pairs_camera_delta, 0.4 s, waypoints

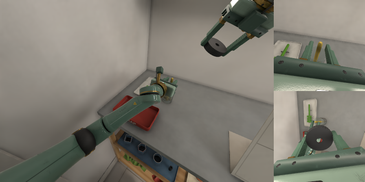R 264 -150 341, -24 44 86, 90 43 3, 69. L 181 -54 530, 63 -35 69, 77 41 -50, 35. Base. Camera 449, 0 -77 -64

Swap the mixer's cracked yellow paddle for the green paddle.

R: position x=+0 y=+0 z=+0 grip=-10 | L: position x=+1 y=-1 z=+2 rotation rx=+0.1 ry=+0.1 rz=+0.0 grip=-35 | base forward=+0 left=+0 turn_left=+0.0
